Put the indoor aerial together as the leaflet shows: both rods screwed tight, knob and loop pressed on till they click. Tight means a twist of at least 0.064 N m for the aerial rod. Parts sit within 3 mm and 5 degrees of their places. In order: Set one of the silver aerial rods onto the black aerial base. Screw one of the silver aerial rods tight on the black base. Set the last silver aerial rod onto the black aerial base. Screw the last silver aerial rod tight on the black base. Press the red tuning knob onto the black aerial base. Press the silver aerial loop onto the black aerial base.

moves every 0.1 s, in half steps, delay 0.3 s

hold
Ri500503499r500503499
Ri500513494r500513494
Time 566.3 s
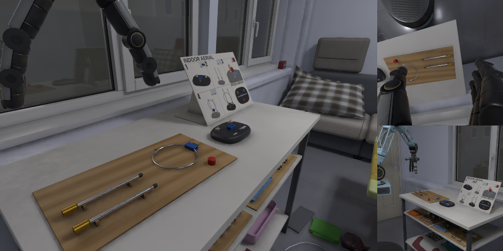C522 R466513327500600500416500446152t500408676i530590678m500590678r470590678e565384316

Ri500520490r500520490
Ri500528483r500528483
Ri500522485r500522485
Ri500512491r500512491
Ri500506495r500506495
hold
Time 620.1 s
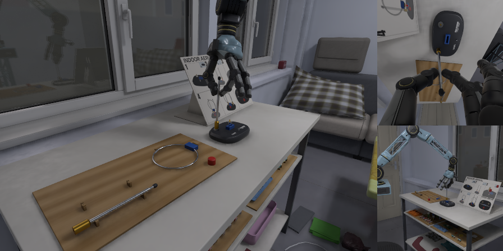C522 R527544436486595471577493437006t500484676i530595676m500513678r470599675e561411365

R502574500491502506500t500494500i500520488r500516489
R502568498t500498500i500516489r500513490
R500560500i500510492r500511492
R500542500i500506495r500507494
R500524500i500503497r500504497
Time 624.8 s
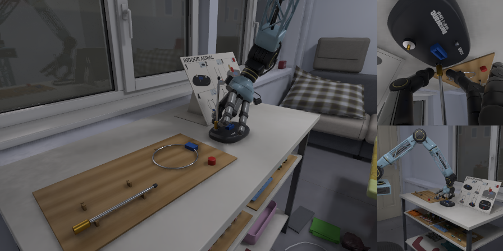C522 R529570436445581477522488403027t500474675i530620661m500524678r470619662e575422383

R544464464521464508500i500501499r500503497
R539468447529454510500
R527472436531448510500
R509478433531446510500i500502498
R487484432530444512500i500502498
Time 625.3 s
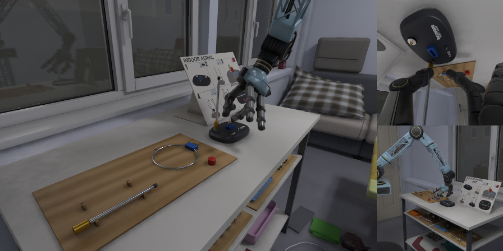C522 R540562431446581477543503410027t500474675i530624658m500524678r470624657e582415379

R467490430530444512500
R457494430530446512500
R451496429530446512500i500503497
R451496431530444514500
R451496431530444514500
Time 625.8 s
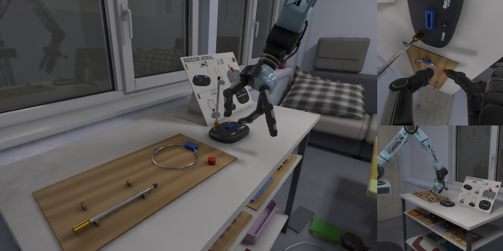C522 R537558413449582475579533448028t500474675i530623659m500524678r470625657e588404370

R451496431530444514500
R449496429528444514500
R449498429528444514500
R449496431527444516500
R449496431527444516500
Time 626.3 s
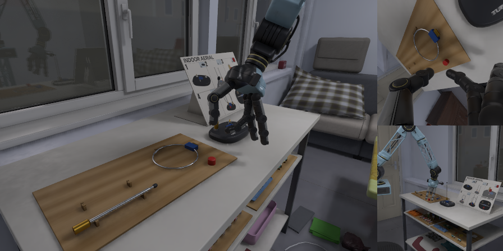C522 R523557391453584472585552512028t500474675i530623659m500524678r470625657e587399363

R448498433527444516500
R444502436525444515500
R438504441525444517500
R434506444525444517500
R433506446525444517500
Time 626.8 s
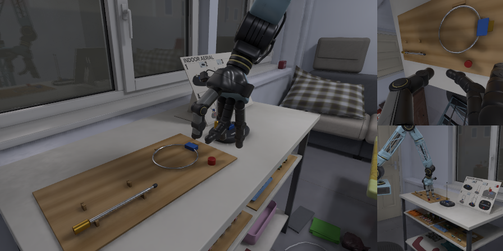C522 R510557374456585471559552561028t500474675i530623659m500524678r470625657e586397360

R431506447525444517500
R431508447525444517500
R433508448523444517500
R433508448523444519500
R431506449523444519500
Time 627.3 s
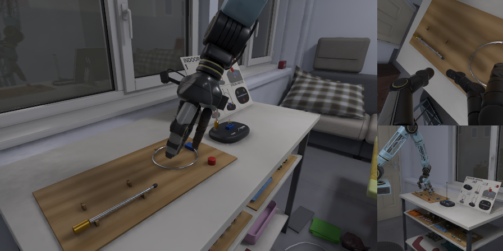C522 R490559358460586468503536593028t500474675i530623659m500524678r470625657e577402362

R431506447523444519500
R433510448523446519500
R440514453521450516500
R452516464516460513500
R466522475510472510500
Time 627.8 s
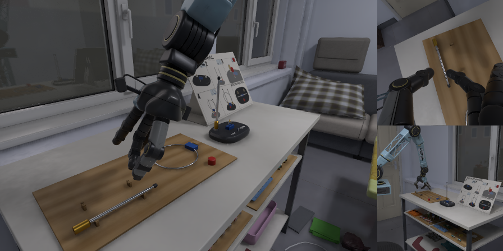C522 R471561343463586466448511585028t500474675i530623659m500524678r470625657e565408364

R482522488507486507500
R495516495504494503500
R500508498500500500500
R500504500
hold
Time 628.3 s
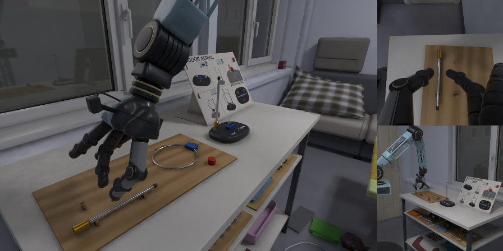C522 R463566337464587466429499571028t500474675i530623659m500524678r470625657e557413365

hold
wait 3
R500504500t500501500i500502498m500499500
R500512498t500504500m500496500
R498522498
R498530498t500504500m500496500
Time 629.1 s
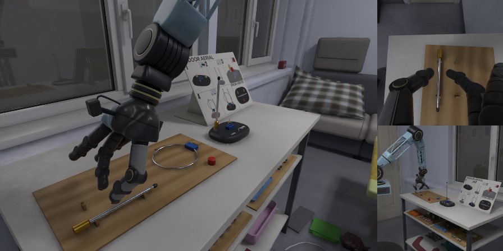C522 R463567337464587465430499571028t500474675i530623659m500524678r470625657e557414366

R498532498t500503499m500495498r500499501
R498530498t500513495i500499500m500480492r500494505
R498526498t500500501i500503497m500500501r500501500
R500522500t500508497i500502498m500489496r500497502
R502516500t500495502i500503497m500509504r500503497
